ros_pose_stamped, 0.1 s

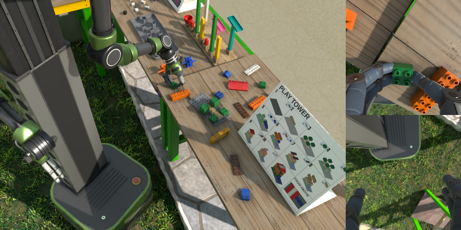R 72 -222 846, 0 0 -100, 100 0 0, 126, tips 0 -75 146, 12 74 147, -12 74 147. L 167 476 781, 0 0 -100, 100 2 0, 25, tips 0 20 143, 12 -22 146, -12 -23 146. Base. Camera 823 -417 1942, -37 50 -79, 80 60 0
right_pose: {position: {x: 0.0717, y: -0.2217, z: 0.8461}, orientation: {x: -0.707, y: -0.707, z: 0.000, w: 0.001}}
right_gripper: {position: 0.1261}
right_thumb: {thumb_x: 0.0000, thumb_y: -0.0749, thumb_z: 0.1456}
right_index: {index_x: 0.0115, index_y: 0.0737, index_z: 0.1467}
right_middle: {middle_x: -0.0115, middle_y: 0.0737, middle_z: 0.1467}
left_pose: {position: {x: 0.1670, y: 0.4757, z: 0.7813}, orientation: {x: 0.700, y: 0.714, z: 0.002, w: 0.000}}
left_gripper: {position: 0.0251}
left_thumb: {thumb_x: 0.0000, thumb_y: 0.0198, thumb_z: 0.1435}
left_index: {index_x: 0.0115, index_y: -0.0223, index_z: 0.1461}
left_middle: {middle_x: -0.0115, middle_y: -0.0225, middle_z: 0.1458}
base: {forward: 0.0000, left: 0.0000, turn_left: 0.000}

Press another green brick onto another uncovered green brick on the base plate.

right_pose: {position: {x: 0.0718, y: -0.2216, z: 0.8461}, orientation: {x: -0.707, y: -0.707, z: 0.000, w: 0.001}}
right_index: {index_x: 0.0115, index_y: 0.0736, index_z: 0.1468}
right_middle: {middle_x: -0.0115, middle_y: 0.0736, middle_z: 0.1467}
left_pose: {position: {x: 0.1670, y: 0.4760, z: 0.7910}, orientation: {x: 0.700, y: 0.714, z: 0.001, w: 0.000}}
left_gripper: {position: 0.0103}
left_thumb: {thumb_x: 0.0000, thumb_y: -0.0069, thumb_z: 0.1306}
left_index: {index_x: 0.0115, index_y: 0.0017, index_z: 0.1372}
left_middle: {middle_x: -0.0115, middle_y: 0.0014, middle_z: 0.1369}
base: {forward: 0.0001, left: 0.0001, turn_left: 0.000}
